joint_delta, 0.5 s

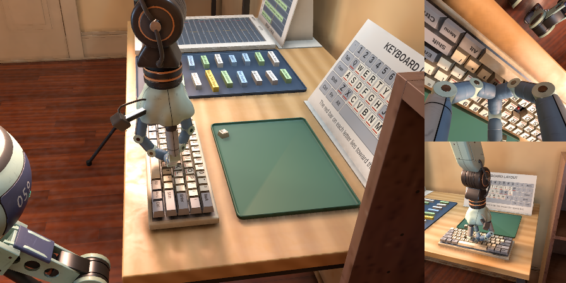R joints 4 14 135 2 21 -109, 310 -26 42, 0 0 -100, -22 97 0, 0, tips 0 -7 133, 5 4 133, -7 3 133. Torso joints 211. Base. Camera 325 -637 480, 8 83 -55, 100 -9 1

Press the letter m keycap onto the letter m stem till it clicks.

R500501500501499498500t500504498i495496496m505498497 B500500500
